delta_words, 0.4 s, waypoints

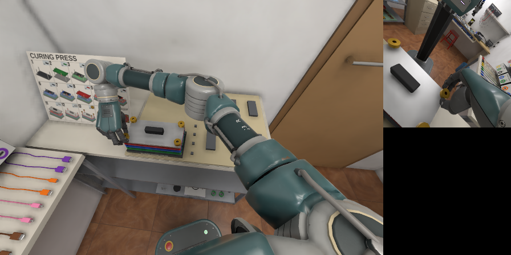R -246 460 302, 0 100 0, 10 0 -100, 23, tips 15 28 124, 24 65 126, 6 66 125, -10 40 66, -22 39 59. Base. Head -17 53. Camera 569, 0 80 59, 100 0 0

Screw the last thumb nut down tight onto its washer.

R right 3 away 1 cw 43 close 19t502517495i499490497m500490497r500500495l501501496 B500500500 E500500
